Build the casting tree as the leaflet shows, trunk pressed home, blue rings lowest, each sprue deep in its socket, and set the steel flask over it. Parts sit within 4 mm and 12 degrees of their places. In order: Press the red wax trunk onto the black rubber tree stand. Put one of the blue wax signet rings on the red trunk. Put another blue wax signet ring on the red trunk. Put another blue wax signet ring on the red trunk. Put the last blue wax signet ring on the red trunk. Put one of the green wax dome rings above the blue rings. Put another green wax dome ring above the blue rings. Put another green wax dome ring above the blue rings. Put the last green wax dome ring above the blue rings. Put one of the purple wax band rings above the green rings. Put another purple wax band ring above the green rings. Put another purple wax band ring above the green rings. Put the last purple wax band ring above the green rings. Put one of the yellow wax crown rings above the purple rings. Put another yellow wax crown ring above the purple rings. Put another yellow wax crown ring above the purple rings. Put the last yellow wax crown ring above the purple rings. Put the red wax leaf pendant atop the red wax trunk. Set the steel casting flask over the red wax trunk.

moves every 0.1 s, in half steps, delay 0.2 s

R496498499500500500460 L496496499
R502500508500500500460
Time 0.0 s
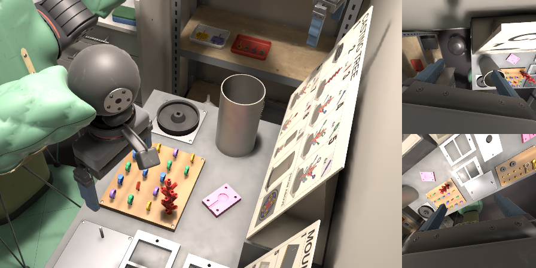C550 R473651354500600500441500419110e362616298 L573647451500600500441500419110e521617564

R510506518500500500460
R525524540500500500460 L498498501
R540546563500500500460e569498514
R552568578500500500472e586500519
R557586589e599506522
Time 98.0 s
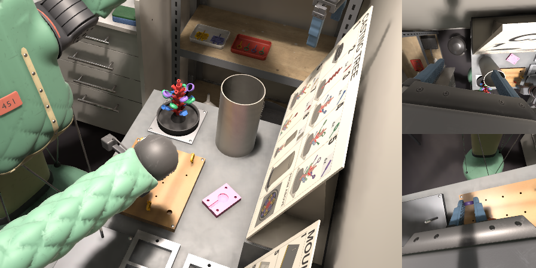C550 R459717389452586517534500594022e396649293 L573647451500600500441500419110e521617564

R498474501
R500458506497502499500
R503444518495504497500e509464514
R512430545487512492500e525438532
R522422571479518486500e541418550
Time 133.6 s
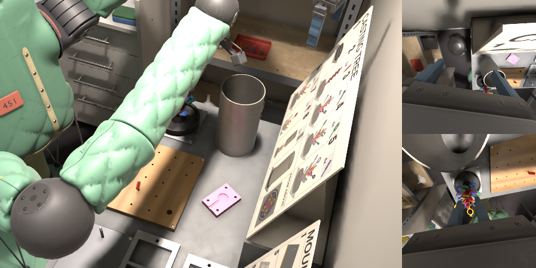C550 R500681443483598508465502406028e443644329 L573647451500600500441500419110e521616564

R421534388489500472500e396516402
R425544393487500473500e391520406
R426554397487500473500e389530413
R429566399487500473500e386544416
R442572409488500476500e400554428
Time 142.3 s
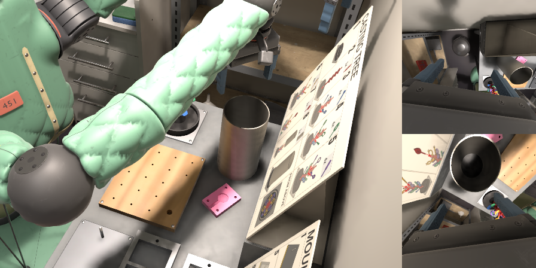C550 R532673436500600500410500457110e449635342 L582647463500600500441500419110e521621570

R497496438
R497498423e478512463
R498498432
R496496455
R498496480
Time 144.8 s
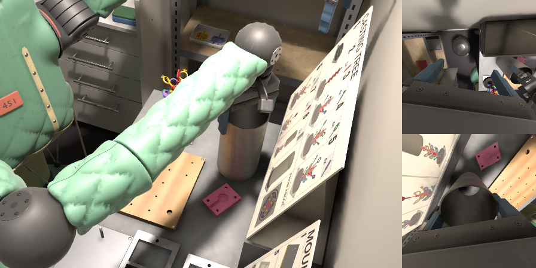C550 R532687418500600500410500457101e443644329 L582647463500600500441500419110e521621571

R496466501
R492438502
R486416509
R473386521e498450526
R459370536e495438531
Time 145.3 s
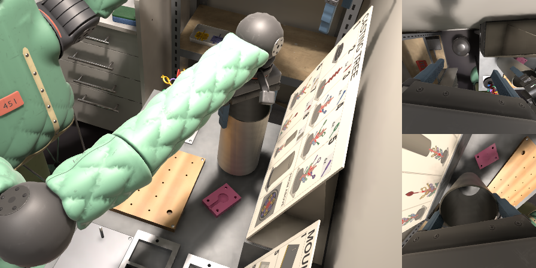C550 R532678419500600500410500457101e442639331 L582647463500600500441500419110e521621571

R448362548e492432534
R439370554e492436536
R432380559e490440536
R427384567e492440540
R418398574e492444540
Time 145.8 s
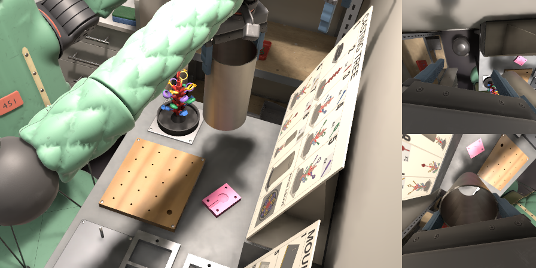C550 R518647431500600500410500457101e438621338 L582647463500600500441500419110e521621571

R412410580e486440542
R414438575e471426541
R426464565500500500500e471436534
R450490543e489472520
R475508520e507500508
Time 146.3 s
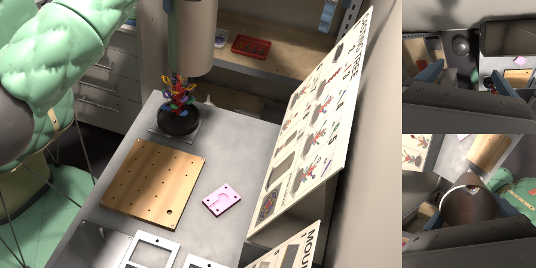C550 R498629450500600500410500457101e431603347 L582647464500600500441500419110e521621570

R493508504e511508503
Re509508503
hold
hold
hold
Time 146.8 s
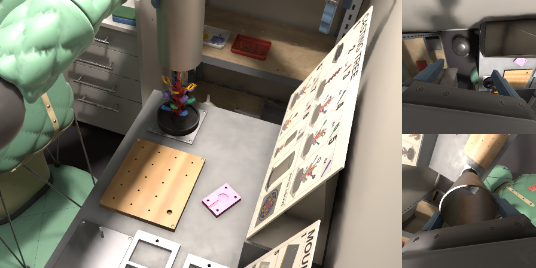C550 R495631452500600500410500457101e430603347 L582647463500600500441500419110e521621570

hold
R496504499
R496516499
R495536497
R495552497
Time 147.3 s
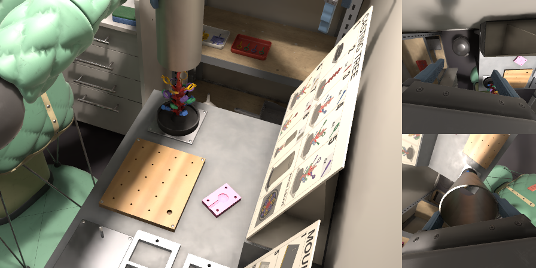C550 R495633452500600500410500457101e431603347 L582647463500600500441500419110e521621570

R496570499e521536485
R496576499e522538485
R496582499e524542484
R497582499e525544486
R497584499e524544488
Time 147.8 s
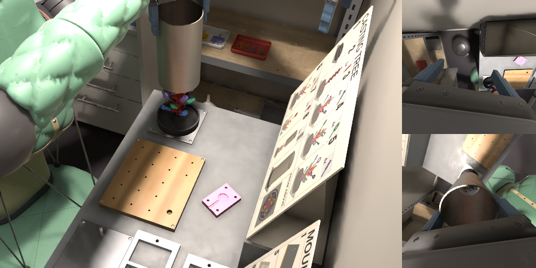C550 R495653452500600500410500457101e434611342 L582647463500600500441500419110e521621570

R496582499e524544490
R496578499e524542490
R496566499501502502500e523538493
R496550499501510502500e516526497
R496528501500520500500e509512501
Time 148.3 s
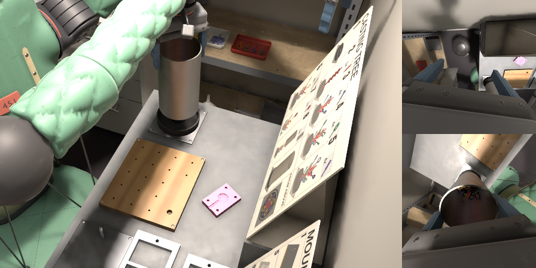C550 R495676452500600500409500458101e439621339 L582647463500600500441500419110e521621570

R496518501499528498500e506504505
R496512499500528500500e504500505 L496494499
R497512499500524500500e503502503
R497508499500518500500e505504503
R498498501500510500500e508504504
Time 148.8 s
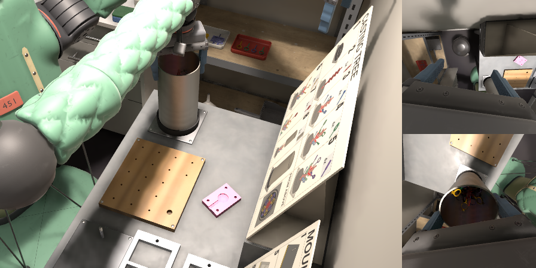C550 R495683452500600500402500478101e438620339 L582647463500600500441500419110e521621570

Re507506502
hold
R497498499
R497504499500500500510
R497502499
R497500499
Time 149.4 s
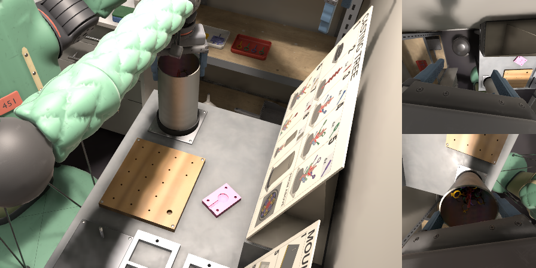C550 R495683452500600500402500482101e438620340 L582647463500600500441500419110e521621570

R497498499
R498492501
R496482501
R496468499
R496442499
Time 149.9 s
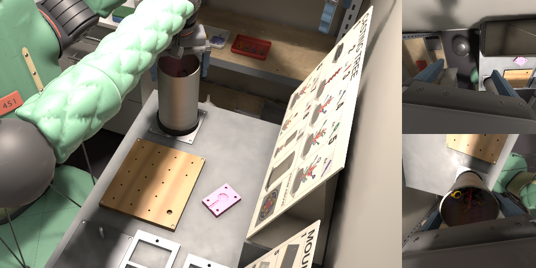C550 R495683452500600500402500482110e438619340 L582647463500600500441500419110e521621570

R496420499
R496406501e487468512
R498400501e486466515
R497404499e488470516
R496412499e490476516
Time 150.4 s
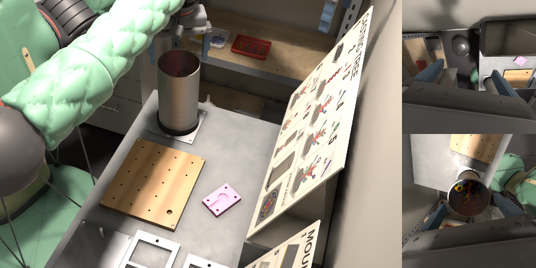C550 R495666452500600500402500482110e434611342 L582647463500600500441500419110e521621570

R497432499
R496456501
R498480501
hold
hold
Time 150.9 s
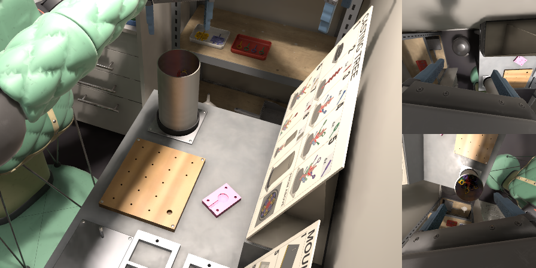C550 R495649452500600500402500482110e431606344 L582647463500600500441500419110e521621570

R496498499
hold
hold
hold
hold
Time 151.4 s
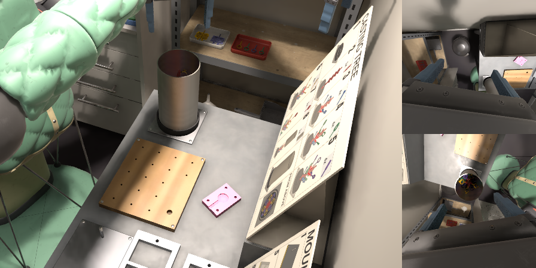C550 R495648452500600500402500482110e431606344 L582647463500600500441500419110e521621570

hold
hold
hold
hold
hold
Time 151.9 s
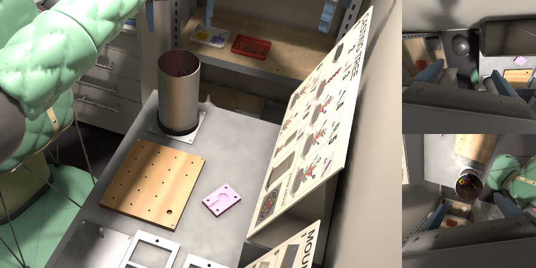C550 R495649452500600500402500482110e431606344 L582647463500600500441500419110e521621570

done
